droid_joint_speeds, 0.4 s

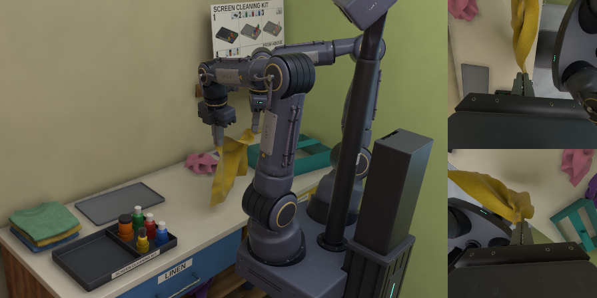R joints -44 12 -8 101 -15 79 -4, 347 -71 278, 0 0 -100, 70 -71 0, 2. L joints -96 20 -83 106 10 74 -79, 346 99 277, 1 -18 -98, -100 -1 0, 2. Torso joints 501. Base. Camera -549 1070 854, 61 -68 -41, -72 -69 7

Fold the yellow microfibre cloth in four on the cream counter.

[0.00, 0.00, 0.00, 0.01, 0.00, 0.00, 0.00, 1.00, 0.00, 0.00, 0.00, 0.00, 0.00, 0.00, 0.00, 1.00, 0.000, 0.000, 0.000, 0.000]
